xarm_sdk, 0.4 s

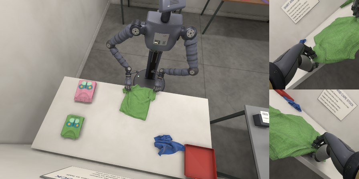R 422 -238 25, 42 7 -91, 90 14 42, 21, tips 15 29 124, 21 65 124, 4 65 125, -13 64 122, -28 64 109. L 391 42 26, 41 -8 -91, -89 17 -42, 19, tips 14 -29 124, 21 -64 125, 4 -64 125, -12 -64 122, -27 -66 109. Base. Camera 1002 -98 1298, -41 -6 -91, -16 99 1
right.set_servo_cartesian([422.0, -238.3, 25.5, 155.0, -0.4, 98.9])
right.set_gripper_position(184)
right.move_thumb(15.0, 29.2, 123.7)
right.move_index(21.1, 65.1, 124.4)
right.move_middle(4.0, 64.9, 124.7)
right.move_ring(-12.9, 63.8, 121.9)
right.move_little(-27.8, 64.5, 109.4)
left.set_servo_cartesian([391.0, 41.9, 26.5, -155.3, -0.3, -101.0])
left.set_gripper_position(171)
left.move_thumb(14.5, -29.4, 124.0)
left.move_index(21.0, -63.7, 125.0)
left.move_middle(3.7, -63.6, 125.0)
left.move_ring(-12.3, -64.3, 121.7)
left.move_little(-27.2, -66.3, 109.3)
base.move(0.0, 0.0, 0.0)

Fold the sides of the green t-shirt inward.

right.set_servo_cartesian([419.5, -240.3, 25.8, 155.0, -0.4, 98.9])
right.set_gripper_position(290)
right.move_thumb(15.0, 22.6, 124.7)
right.move_index(21.1, 69.7, 125.5)
right.move_middle(4.0, 71.2, 125.7)
right.move_ring(-12.9, 71.5, 121.9)
right.move_little(-27.6, 73.8, 109.4)
left.set_servo_cartesian([389.5, 43.3, 26.2, -155.3, -0.3, -101.0])
left.set_gripper_position(257)
left.move_thumb(14.5, -24.9, 124.0)
left.move_index(21.0, -68.7, 125.2)
left.move_middle(3.7, -69.1, 125.0)
left.move_ring(-12.3, -69.7, 121.7)
left.move_little(-27.3, -70.8, 109.3)
